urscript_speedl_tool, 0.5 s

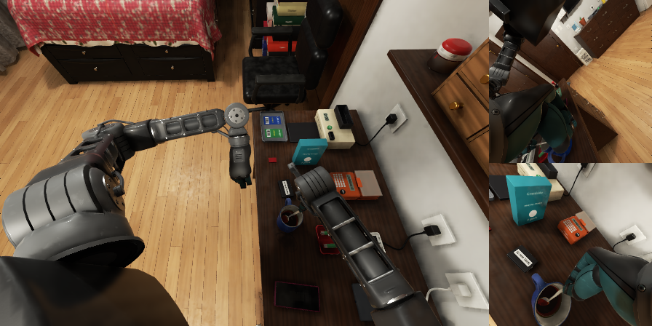R 195 659 201, -29 94 -17, 90 33 30, 0, tips 17 40 124, 18 53 125, 6 45 63, -10 43 56. L -8 626 281, 18 97 -17, 4 16 99, 0, tips 21 -44 81, 18 -45 124, 6 -44 74, -10 -40 66. Base. Camera 790, 0 87 50, 100 0 0

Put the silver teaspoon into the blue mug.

speedl(in_tool([0.000, 0.004, 0.009, 0.00, 0.00, 0.00]), a=5) # right
rq_move(254) # right
set_thumb([0.000, 0.000, 0.000]) # right
set_index([0.000, 0.000, 0.000]) # right
set_middle([0.000, 0.000, 0.000]) # right
set_ring([0.000, 0.000, 0.000]) # right
speedl(in_tool([0.000, 0.000, 0.000, 0.00, 0.00, 0.00]), a=5) # left
rq_move(255) # left
set_thumb([0.000, 0.000, 0.000]) # left
set_index([0.000, 0.000, 0.000]) # left
set_middle([0.000, 0.000, 0.000]) # left
set_ring([0.000, 0.000, 0.000]) # left
set_base([0.000, 0.000, 0.000])
